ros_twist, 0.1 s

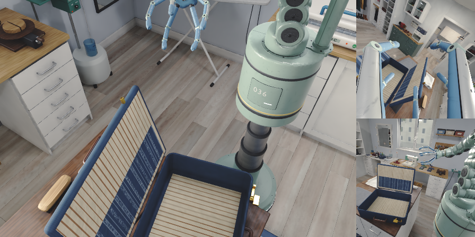R 428 -222 640, 89 38 -26, 27 -88 -39, 137, tips 0 -79 192, 69 -23 192, 43 59 192, -43 59 192, -69 -23 192. Camera 1036 176 1106, -55 -36 -75, -54 84 0

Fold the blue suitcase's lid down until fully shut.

twist: {linear: {x: 0.142, y: -0.157, z: -0.054}, angular: {x: 0.01, y: 0.24, z: -0.25}}
gripper: {position: 0.120}
thumb: {thumb_x: 0.000, thumb_y: 0.034, thumb_z: 0.000}
index: {index_x: -0.031, index_y: 0.010, index_z: 0.000}
middle: {middle_x: -0.030, middle_y: -0.028, middle_z: 0.000}
ring: {ring_x: 0.030, ring_y: -0.028, ring_z: 0.000}
little: {little_x: 0.031, little_y: 0.010, little_z: 0.000}
